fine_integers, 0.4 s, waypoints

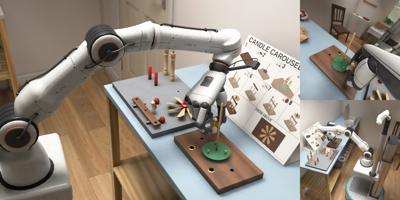R 649 -133 891, 5 -23 -97, -92 -38 4, 8, tips 25 45 154, 25 84 156, 9 64 89, -14 61 80, -31 59 72. Base. Camera 129 -967 1609, 29 80 -53, 94 -34 0
64924,-13277,89085,24726,-16396,2601,838,2466,4450,15402,2537,8427,15636,898,6409,8912,-1400,6119,7956,-3116,5933,7236,0,0,0

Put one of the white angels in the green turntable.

65286,-15782,87808,23924,-17378,2474,0,2535,4991,15216,2636,7866,15401,899,6351,8945,-1424,6083,7967,-3064,5931,7243,-7,-10,0
